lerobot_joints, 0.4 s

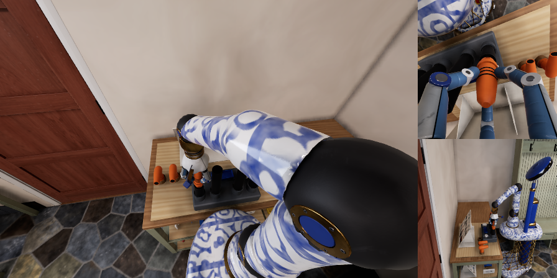R joints -1 -7 25 129 2 57 -15, 320 130 255, 1 -2 -100, 77 64 -1, 28, tips 0 -22 146, 18 10 146, -20 11 146. Torso joints 534. Base. Camera 19 138 779, 68 -11 -73, -16 -99 0
{"j1.pos": -1.3, "j2.pos": -6.6, "j3.pos": 24.5, "j4.pos": 129.3, "j5.pos": 1.9, "j6.pos": 57.0, "j7.pos": -14.9, "grip.pos": 20, "thumb_x.pos": 0.0, "thumb_y.pos": -22.4, "thumb_z.pos": 146.0, "index_x.pos": 18.3, "index_y.pos": 10.4, "index_z.pos": 145.7, "middle_x.pos": -19.5, "middle_y.pos": 10.8, "middle_z.pos": 146.3, "t1.pos": 534.4, "forward.pos": 0.0, "left.pos": 0.0, "turn_left.pos": 0.0}

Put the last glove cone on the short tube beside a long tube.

{"j1.pos": -1.5, "j2.pos": -4.4, "j3.pos": 25.0, "j4.pos": 131.7, "j5.pos": 0.9, "j6.pos": 52.5, "j7.pos": -13.6, "grip.pos": 9, "thumb_x.pos": 0.0, "thumb_y.pos": -12.2, "thumb_z.pos": 141.9, "index_x.pos": 7.9, "index_y.pos": 5.2, "index_z.pos": 141.3, "middle_x.pos": -7.3, "middle_y.pos": 1.7, "middle_z.pos": 140.1, "t1.pos": 534.4, "forward.pos": 0.0, "left.pos": 0.0, "turn_left.pos": 0.0}
